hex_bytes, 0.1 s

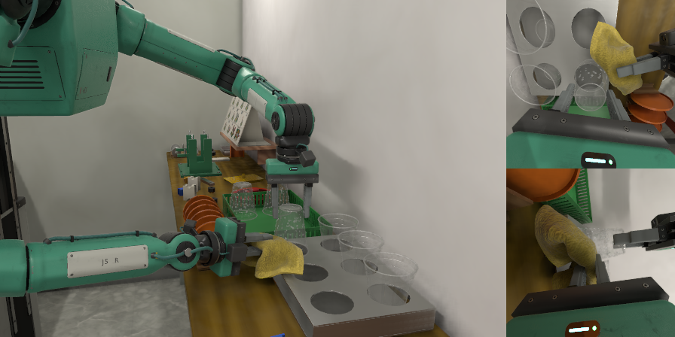R 28 366 821, 82 16 55, 13 -99 10, 16. L 86 311 866, 1 100 0, -100 1 -7, 59. Base. Camera 452, 0 23 97, 100 0 0

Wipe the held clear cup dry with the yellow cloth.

8027FF81A800800800EB98008008008008008007BC800800800
